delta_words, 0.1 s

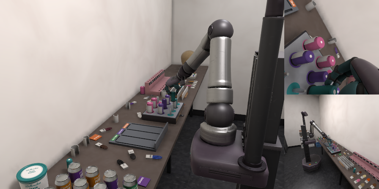R 182 478 1384, 15 90 40, -94 1 34, 18, tips 15 29 124, 24 62 125, 6 60 125, -10 42 56, -22 41 51. Base. Camera 642, -1 33 94, 100 3 0

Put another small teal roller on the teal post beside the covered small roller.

R right 0 close 15t502514496i498492497m500493497r500500500l501499500 B500500500
